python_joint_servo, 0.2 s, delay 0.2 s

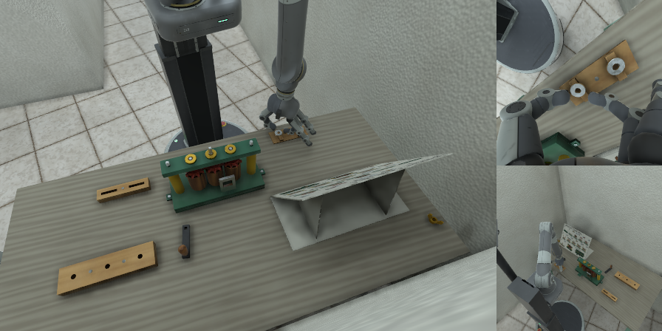R joints -29 54 -2 120 9 7 -25, 427 193 34, 0 0 -100, 75 66 0, 30, tips 0 -28 158, 30 124 157, 0 25 160, -30 124 157. Torso joints 878. Base. Camera 976 -217 781, -50 25 -83, 45 89 0
arm.servo_j([-0.513, 0.946, -0.028, 2.099, 0.165, 0.117, -0.442])
arm.gripper.move(0.030)
arm.move_thumb(0.000, -0.028, 0.158)
arm.move_index(0.030, 0.124, 0.157)
arm.move_middle(0.000, 0.025, 0.160)
arm.move_ring(-0.030, 0.124, 0.157)
torso.move(0.878)
base.move(0.000, 0.000, 0.000)

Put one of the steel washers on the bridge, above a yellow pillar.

arm.servo_j([-0.506, 0.985, -0.021, 2.079, 0.169, 0.091, -0.436])
arm.gripper.move(0.012)
arm.move_thumb(0.000, -0.020, 0.157)
arm.move_middle(0.000, 0.018, 0.160)
arm.move_ring(-0.030, 0.125, 0.157)
